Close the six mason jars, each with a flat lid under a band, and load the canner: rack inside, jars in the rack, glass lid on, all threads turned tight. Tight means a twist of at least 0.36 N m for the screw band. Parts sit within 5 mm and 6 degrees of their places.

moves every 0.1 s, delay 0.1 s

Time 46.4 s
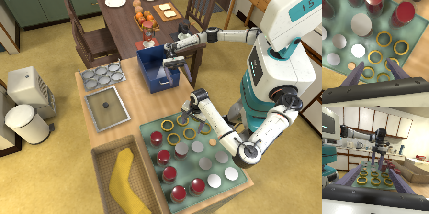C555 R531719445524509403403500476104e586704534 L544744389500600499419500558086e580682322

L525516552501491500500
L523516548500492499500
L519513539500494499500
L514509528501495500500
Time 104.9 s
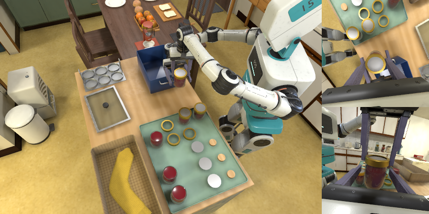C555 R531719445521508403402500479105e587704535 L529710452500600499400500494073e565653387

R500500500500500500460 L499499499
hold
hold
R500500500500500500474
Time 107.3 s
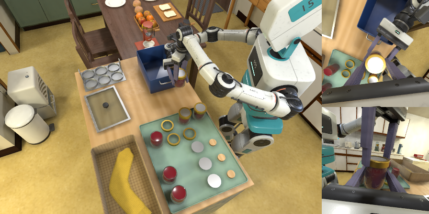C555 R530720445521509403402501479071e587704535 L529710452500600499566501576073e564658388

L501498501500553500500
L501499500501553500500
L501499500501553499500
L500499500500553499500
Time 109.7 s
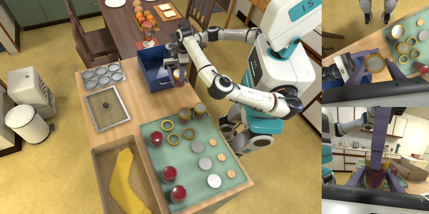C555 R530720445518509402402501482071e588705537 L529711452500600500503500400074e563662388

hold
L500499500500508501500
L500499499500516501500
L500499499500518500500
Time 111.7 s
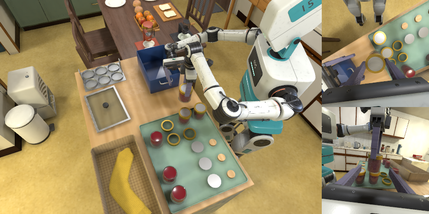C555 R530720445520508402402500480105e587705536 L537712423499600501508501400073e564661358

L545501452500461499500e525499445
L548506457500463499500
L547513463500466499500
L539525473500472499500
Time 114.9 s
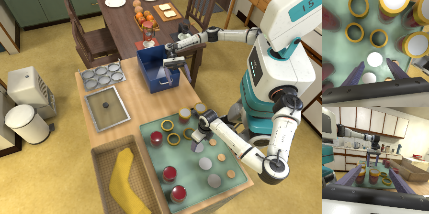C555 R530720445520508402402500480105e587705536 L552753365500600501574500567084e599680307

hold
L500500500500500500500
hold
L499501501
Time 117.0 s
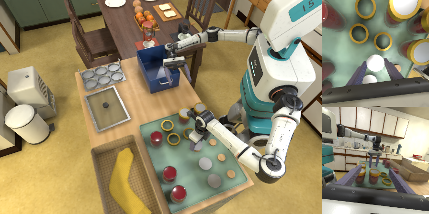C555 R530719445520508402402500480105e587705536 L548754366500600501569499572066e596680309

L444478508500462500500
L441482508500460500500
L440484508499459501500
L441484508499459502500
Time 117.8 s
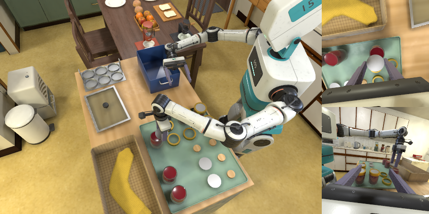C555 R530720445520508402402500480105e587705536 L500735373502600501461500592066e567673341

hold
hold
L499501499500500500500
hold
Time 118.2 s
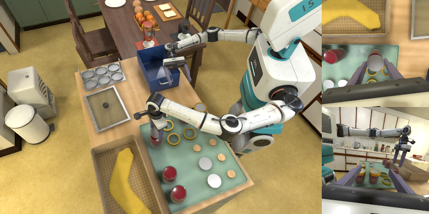C555 R530719445520508402402500480105e587705536 L496733373500600500451500587066e565673346

L500505500
L500513499
L499518498
L499517499
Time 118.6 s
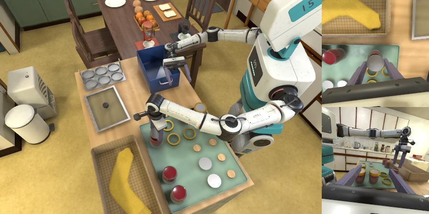C555 R530719445520508402402500480105e587705536 L495736373500600500451500587066e565674346

L500512500
L500507500
L500502500500500500510
hold
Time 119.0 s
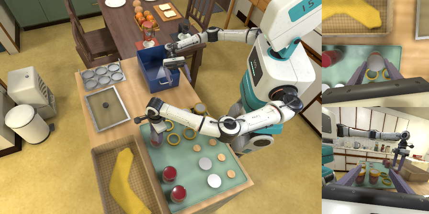C555 R530719445520508402402500480105e587705536 L495742373500600500451500587066e565676346

hold
hold
hold
hold
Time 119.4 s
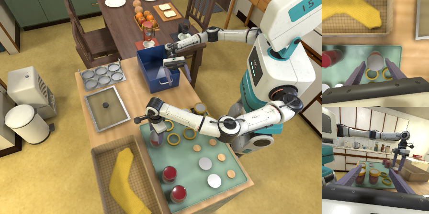C555 R530720445520508402402500480105e587705536 L495742373500600500451500587076e565676346

L501494501500499500500
L502485503500498500500
L505482508500494500500
L509488516500489500500e502490498
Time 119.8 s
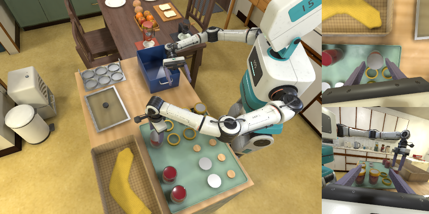C555 R530720445520508402402500480105e587705536 L496739374500600500450500587076e565675346

L514501524500483500500
L519516532500478500500
L521527536500474500510
L522532537500473499500
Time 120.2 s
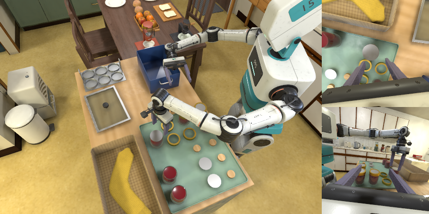C555 R530719445520508402402500480105e587704535 L502739384500600500431500572076e566674344

L520530533500476499500
L515523526501482500500
L509514516501489500500
L504506506
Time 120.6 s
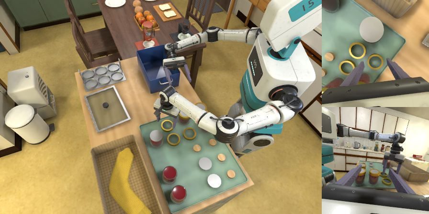C555 R530720445520508402402500480105e587704535 L509750397500600500411500546086e565679347

L501502502500499500500
L500500500
hold
hold
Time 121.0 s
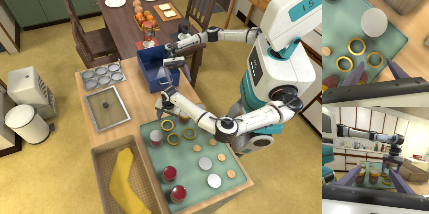C555 R530720445520508402402500480105e587704535 L511753399500600500408500540086e565679347

hold
L500499499
hold
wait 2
L500511500
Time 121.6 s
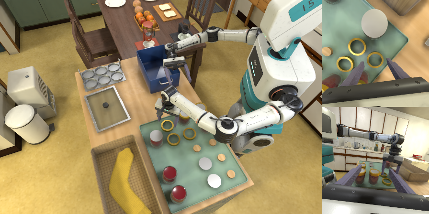C555 R530720445520508402402500480105e587704536 L511753399500600500408500540086e565679347

L500522499
L501525499
L500520500
L500512500
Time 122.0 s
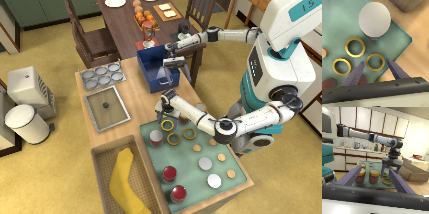C555 R530720445520508402402500480105e587704536 L511760399500600500408500540086e565683347

L500504500500500500482
L500501500
hold
hold
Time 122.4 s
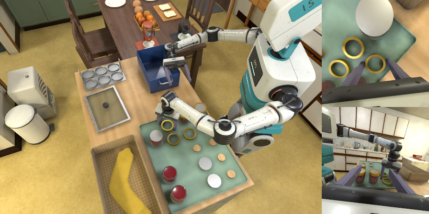C555 R530719445520508402402500480105e587704536 L511763399500600500408500540086e565684348

hold
hold
L500498500500500500493
L500488500500500500504
L500475500500499500500
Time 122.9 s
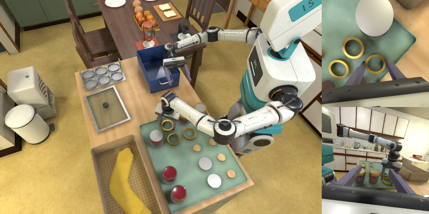C555 R530720445520508402402500480105e587704536 L511763399500600500408500540073e565684348

L498461497500496500500
L496452493500491500500
L491456485500481500500
L486466477500470499500
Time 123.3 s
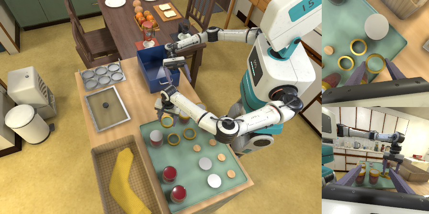C555 R530720445520508402402500480105e587704535 L510747397500600500406500533073e565677346

L482479470500461499500
L480488467500456500500
L479494465500455500500
L480496467499457500500
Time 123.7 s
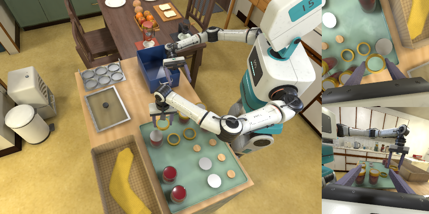C555 R530720445520508402402500480105e587704535 L503737385501600501402501478073e566673345

L484498474499465500500
L489498481499475501500
L494499490499487501500
hold
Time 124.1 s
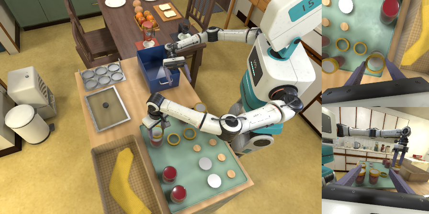C555 R530720445520508402402500480105e587704536 L496735374500600501427501431073e565672346

hold
L500500500500500500500
L500501500
L501507500
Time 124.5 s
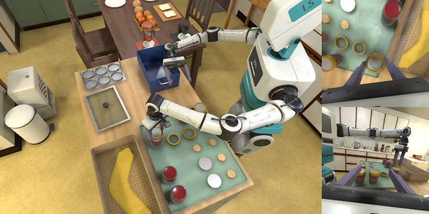C555 R530720445520508402402500480105e587704536 L495735373500600500430500429073e565672346

L502513500500501500500
L501513500500508500500
L500510500500517500500
L500507500500525500500
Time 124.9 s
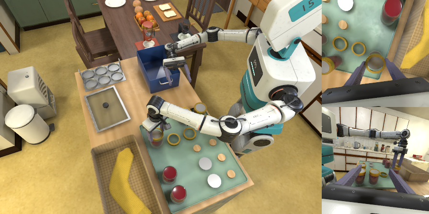C555 R530720445520508402402500480105e587704536 L496739373500600500426500432073e565674345

L500505500500531500500
L500504500500535500500
L499504500500538500500
L499504500500545500500
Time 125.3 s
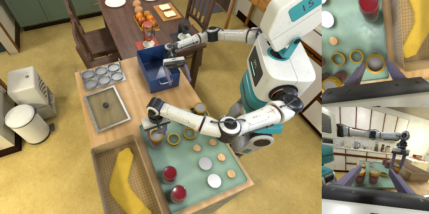C555 R530720445520508402402500480105e587704536 L496742373500600500404500471073e565676345

L499503500500551500500
L500503500500553500500
L500504500500554500500
L500505500500554500500
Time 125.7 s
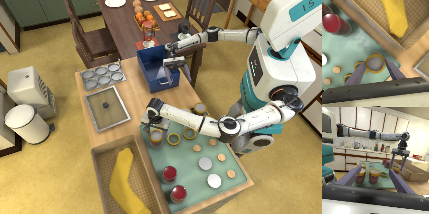C555 R530719445520508402402500480105e587704536 L495743373500600500410500543073e565676346

L500505500500554500500
L500505500500554500500
L500505500500554500500
L500505500500554500500e499500500
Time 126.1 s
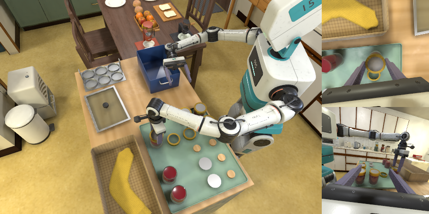C555 R530719445520508402402500480105e587704536 L495743373500600500470500595073e565677346

L500505500500554500500e499500500
L500505500500554500500
L500505500500554500500
L500505499500554500500
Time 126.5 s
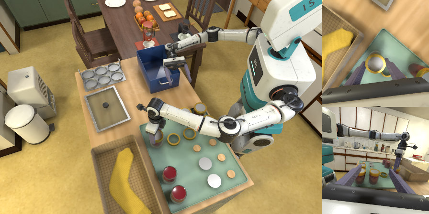C555 R530720445520508402402500480105e587704535 L495743373500600500549500587073e565677346

L500505499500554500500
L500505499500554500500
L500505499500554500500
L500505499500554500500
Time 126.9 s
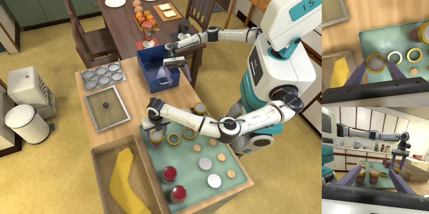C555 R530719445520508402402500480105e587704535 L495743373500600500597500523073e565677345

L500505499500554500500
L500505499500554500500
L500505499500550500500
L500504499500531500500
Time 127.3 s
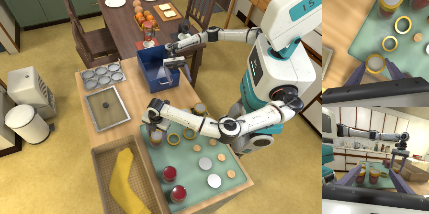C555 R530719445520508402402500480105e587704535 L496743373500600500589500454073e565678345

hold
hold
L499504499500500500500
hold
hold
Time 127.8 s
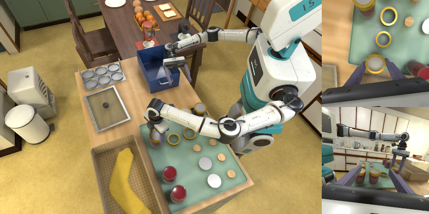C555 R530719445520508402402500480105e587704535 L496744373500600500565500424073e565678345

L499494499500489500500
L500483500500477500500
L502467502500465500500
L507457506500456500500
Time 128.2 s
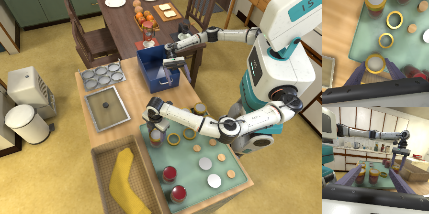C555 R530720445520508402402500480105e587704535 L495741373500600500577500436073e565676345

L514456512500453500500e503477497
L521463518500452500500e507479492
L526473523500451500500
L530481527500452500500
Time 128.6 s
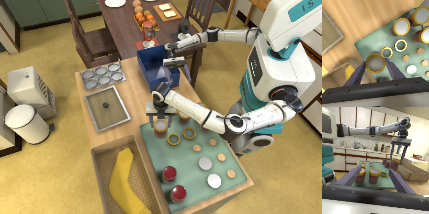C555 R530720445520508402402500480105e587705536 L503723379500600500600500509073e567668343

L532487530500451499500
L532490533501450500500
L531492535501450500500
L530493535501450499500
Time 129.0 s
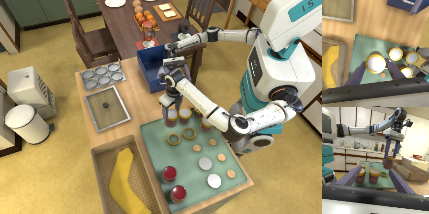C555 R530719445520508402402500480105e587705536 L515718391499600500573501568073e569664341

L528493538501450499500
L526492539500450500500e496487516
L522492540500450500500e495485521
L519492542500450499500e494486527
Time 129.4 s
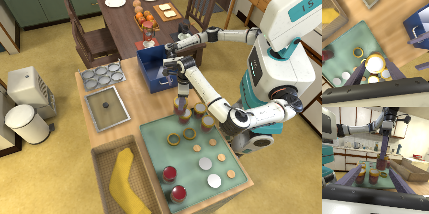C555 R530719445520508402402500480105e587705536 L528715409499600500497500600073e568660345

L513493544500450499500e493487533
L506493545500449500500e494487537
L499492546500449501500e495488543
L494492546500450500500e498490545
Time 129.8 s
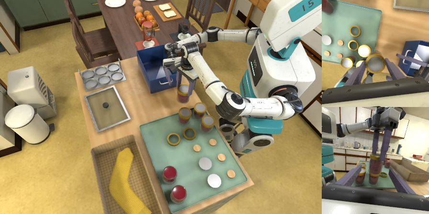C555 R530720445520508402402500480105e587704535 L533712428500600500428500570073e565654359

L491493544501452500500
L491493541501454501500
L493494532500464501500
L495495522500476501500
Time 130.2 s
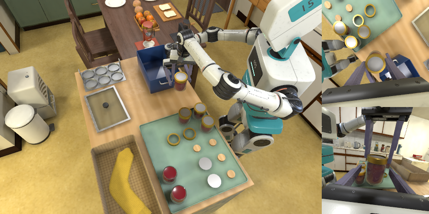C555 R530720445520508402402500480105e587705536 L529710447501600500400501507073e565651380

L497497511500487501500
R500500500500500500460 L499498503500495500500
R500500500500500500460
R500500500500500500460
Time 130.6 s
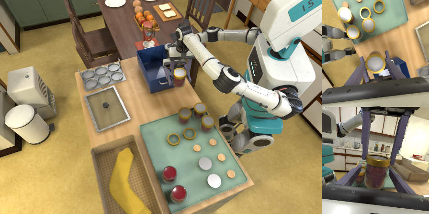C555 R530720445520508402402500480105e587705536 L528709452500600500401500489073e566651387

hold
R501500500500500500476
hold
hold
hold
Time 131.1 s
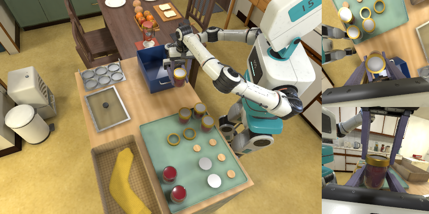C555 R530720445520508402402500480072e587705536 L529709452501600500401501490073e566651387

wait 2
L499499500500522501500
L499499500500545501500
L499499500501553501500
L499499500501553500500
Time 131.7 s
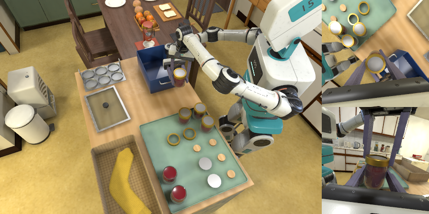C555 R530720445520508402402500480072e587705536 L529709452500600500405500532073e566652387

L499499500500553501500
L499499501500553501500
L499499501500553501500
L499499500501553500500
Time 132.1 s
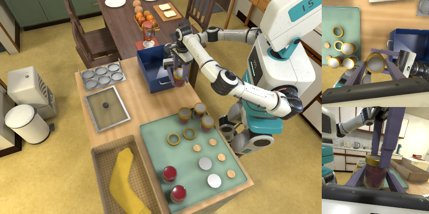C555 R530720445520508402402500480072e587705536 L528709452500600500458500591073e565654387

L500499500501554500500
L500499500500554501500
L500499501500553501500
L500499501500553500500
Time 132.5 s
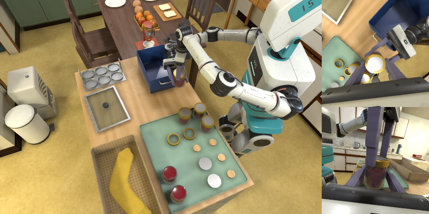C555 R530720445520508402402500480072e587705536 L528710452500600500537500593073e564656387

L500499500500553500500
L500499500500553500500
L500499500500553500500
L500499500500554500500
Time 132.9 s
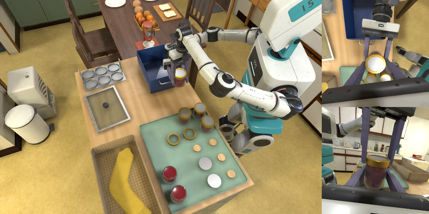C555 R530720445520508402402500480072e587705536 L528710452500600500593500538073e564658388

L500499500500554500500
L500499499500553500500
L500499499500553501500
L500499499500553501500
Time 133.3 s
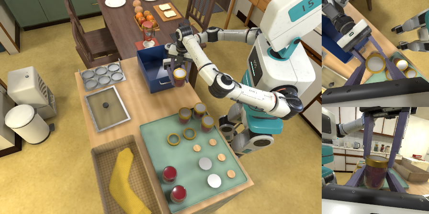C555 R530720445520508402402500480072e587705536 L529710452500600500591500459073e563659388

L500499499500553500500
L500499500500554500500
L500499500500554501500
R501499500500499500500 L501498501500492500500
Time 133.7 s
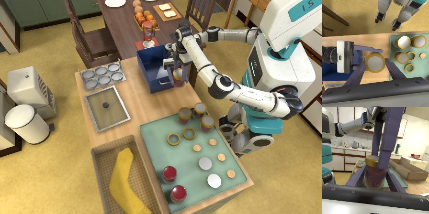C555 R530720445518509402402500482072e588705536 L528710452500600501535500406074e563661387

L500499500500469500490
R497499499
hold
hold
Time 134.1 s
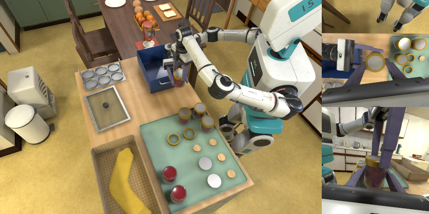C555 R530720445519509402402500481072e587705536 L528710451500600500550500414073e563660387

L502499501500507499500
L501500501500514499500
L502500501500518499500
L503500501500519500500
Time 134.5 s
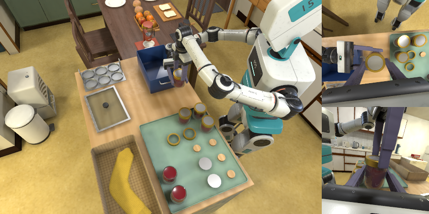C555 R530720445517509402402500482072e588705536 L528710452500600500540500408073e563660388

L503500500500520500500
L501500499500518499500
L501500500500512499500
L501500500
